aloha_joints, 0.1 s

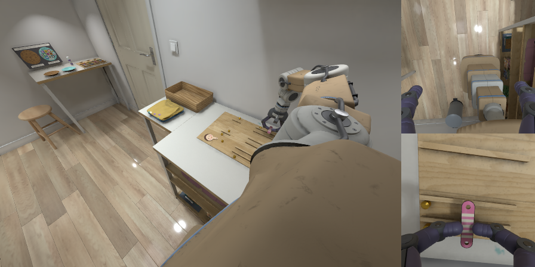R joints 94 93 -122 47 -68 19 41, 125 -755 46, 1 0 -100, 99 11 1, 11, tips 0 -15 131, 0 13 131. L joints 156 0 -136 82 -58 70 -106, 385 142 410, 0 0 -100, 0 -100 0, 126, tips 0 75 146, 0 -74 147. Torso joints 512. Base. Head -50 45. Camera 72 -66 584, 45 -54 -71, -77 -64 0
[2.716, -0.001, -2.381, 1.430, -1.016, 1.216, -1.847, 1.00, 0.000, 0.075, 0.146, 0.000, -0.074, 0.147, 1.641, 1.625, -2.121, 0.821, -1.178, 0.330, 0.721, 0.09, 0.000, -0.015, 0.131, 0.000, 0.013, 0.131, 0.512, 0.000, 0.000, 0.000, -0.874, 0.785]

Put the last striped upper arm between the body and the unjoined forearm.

[2.716, -0.002, -2.382, 1.428, -1.016, 1.217, -1.848, 1.00, 0.000, 0.075, 0.146, 0.000, -0.074, 0.147, 1.612, 1.814, -1.986, 0.983, -1.228, 0.210, 0.565, 0.00, 0.000, -0.005, 0.125, 0.000, -0.002, 0.123, 0.512, 0.000, 0.000, 0.000, -0.871, 0.785]
